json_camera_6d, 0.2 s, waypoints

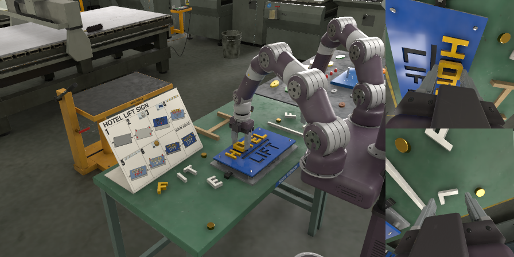R 575 -49 1701, 4 87 50, 86 -28 42, 72. L 208 66 1491, 4 87 49, -73 -31 61, 55. Base. Camera 871, -4 -87 -49
{"right": {"position": [0.575, -0.049, 1.701], "rotation": [-0.508, -0.409, 0.758, 0.860, -0.283, 0.424], "gripper": 0.072}, "left": {"position": [0.208, 0.066, 1.491], "rotation": [-0.685, 0.378, -0.623, -0.728, -0.311, 0.611], "gripper": 0.055}, "base": [0.000, 0.000, 0.000]}

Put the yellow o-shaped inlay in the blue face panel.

{"right": {"position": [0.572, -0.036, 1.709], "rotation": [-0.508, -0.409, 0.758, 0.860, -0.284, 0.424], "gripper": 0.072}, "left": {"position": [0.208, 0.075, 1.495], "rotation": [-0.678, 0.390, -0.623, -0.733, -0.305, 0.608], "gripper": 0.045}, "base": [0.000, 0.000, 0.000]}
